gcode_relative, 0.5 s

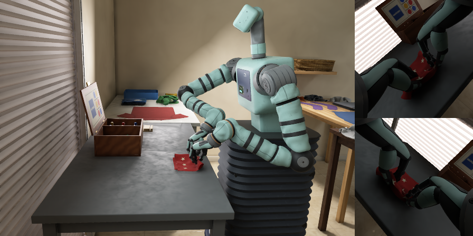R 332 89 26, 4 23 -97, 98 19 8, 0, tips 13 31 105, 23 42 105, 4 47 104. L 331 157 25, 4 -22 -97, -98 18 -8, 0, tips 14 -32 105, 18 -44 106, 3 -44 104. Base. Camera 516 1252 478, -8 -97 -24, -100 8 3

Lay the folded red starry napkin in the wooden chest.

T1 G91 G1 X21.3 Y-1.5 Z46.8 A-0.3 B3.7 C-0.5 S0.0
T1 M100 (thumb) -1.4 -6.4 3.0
T1 M100 (index) 0.9 3.5 2.5
T1 M100 (middle) -0.2 1.6 1.3
T2 G91 G1 X21.7 Y-0.5 Z47.1 A0.1 B3.5 C0.2 S0.0
